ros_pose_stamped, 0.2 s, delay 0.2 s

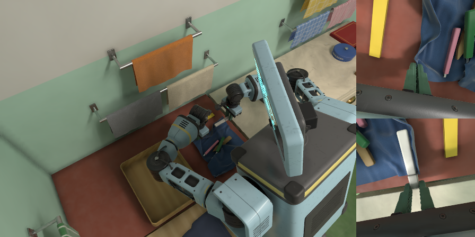R 452 -166 51, -1 0 -100, 100 -6 -1, 16. L 461 53 55, -2 0 -100, -100 2 2, 2. Base. Camera -16 511 1220, 45 -32 -83, -61 -79 -3
right_pose: {position: {x: 0.4523, y: -0.1659, z: 0.0505}, orientation: {x: -0.728, y: -0.685, z: 0.002, w: 0.002}}
right_gripper: {position: 0.0160}
left_pose: {position: {x: 0.4614, y: 0.0527, z: 0.0547}, orientation: {x: 0.700, y: -0.714, z: -0.006, w: 0.005}}
left_gripper: {position: 0.0019}
base: {forward: 0.0000, left: 0.0000, turn_left: 0.000}

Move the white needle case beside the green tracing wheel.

right_pose: {position: {x: 0.4784, y: -0.1673, z: 0.0442}, orientation: {x: -0.736, y: -0.677, z: -0.001, w: 0.003}}
right_gripper: {position: 0.0088}
left_pose: {position: {x: 0.4727, y: 0.0522, z: 0.0403}, orientation: {x: 0.692, y: -0.721, z: -0.003, w: 0.005}}
left_gripper: {position: 0.0026}
base: {forward: 0.0002, left: 0.0000, turn_left: -0.001}
